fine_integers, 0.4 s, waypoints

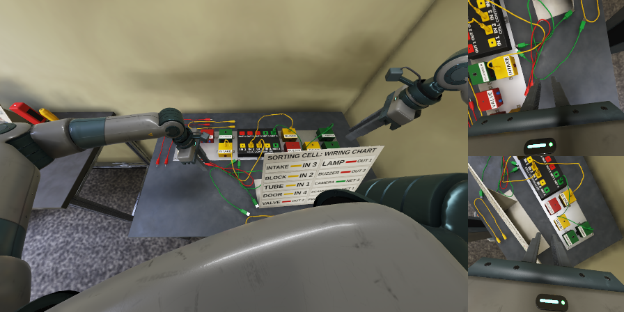R 318 -537 1095, 20 14 -97, 55 -84 -1, 28. L 462 -13 927, -10 -22 -97, -92 40 0, 28. Base. Head -19 58. Camera 119 -25 1523, 49 -17 -85, -33 -95 0
31776,-53669,109485,-29179,-8654,-3645,2779,46193,-1325,92666,16051,-24467,1970,2780,0,0,0,-3320,10187

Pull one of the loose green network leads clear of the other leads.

31786,-53676,109478,-29179,-8657,-3649,2779,46059,-1588,89863,10518,-28202,834,2480,-5,-12,3,-3320,10187
